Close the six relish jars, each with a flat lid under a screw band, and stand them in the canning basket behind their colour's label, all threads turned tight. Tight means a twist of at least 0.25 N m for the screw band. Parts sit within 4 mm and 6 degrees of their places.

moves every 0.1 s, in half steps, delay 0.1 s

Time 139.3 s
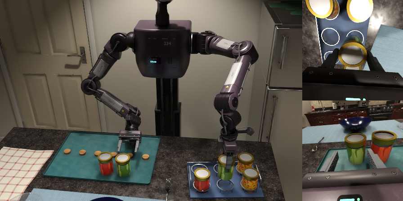C529 R461755570487521403401500513074e410708665 L573737525500600501498501400069e598638590

hold
hold
hold
hold
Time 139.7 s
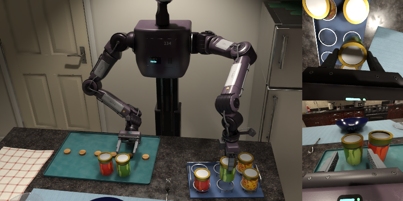C529 R460755570484521404401500517074e411708665 L574737523500600500499500400069e597639589

hold
hold
R498498502 L497496505
hold
L497494505
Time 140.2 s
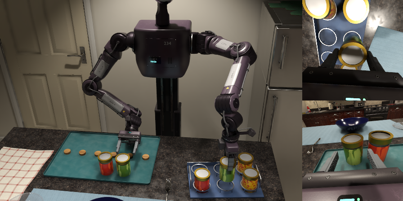C529 R460755569484521404401500516074e411708665 L573737523500600500499500400069e597639589

L497494504
hold
hold
R496514487498500500503 L499516506
R494528470 L500538508
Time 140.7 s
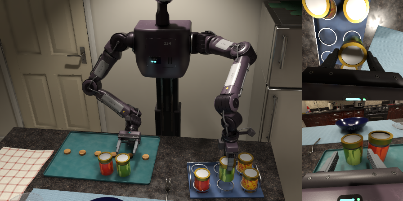C529 R459755569484521404401500516074e411709664 L573737523500600500499500400069e597639589

R494530458500500500500 L501550506
R491524453 L499548504
R492516458 L499542504
R493506466 L499534506
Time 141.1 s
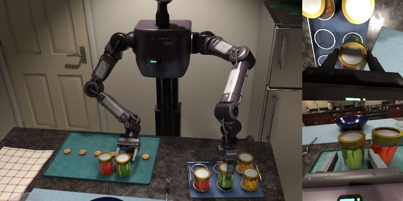C529 R458762559484521404401500517077e415710660 L573749523500600500499500400069e595646588

R495500475 L497522505
R495500485 L499512506
R497500495 L499502504
hold
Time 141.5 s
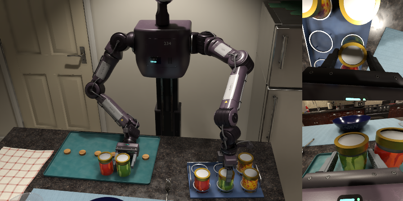C529 R457762554484521404401500517077e416710658 L573754524500600500499500400069e594648587

L499500504
hold
L499496504
hold
hold
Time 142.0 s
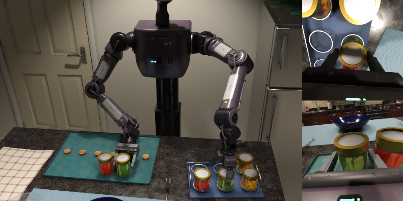C529 R457763554484521404401500517077e416710658 L573754524500600500499500400069e594648587

hold
L499494504
R500498502
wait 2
R498498502500500500474 L499494504500500500513
L497498504
hold
R499498504
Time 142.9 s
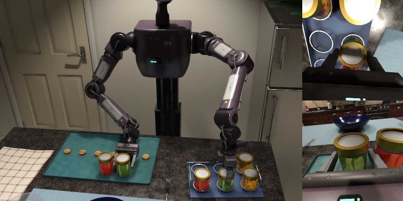C529 R457763553484521404401500517077e416710658 L573754524500600500499500400079e594648587

hold
hold
L501498504
R501494506 L501486504
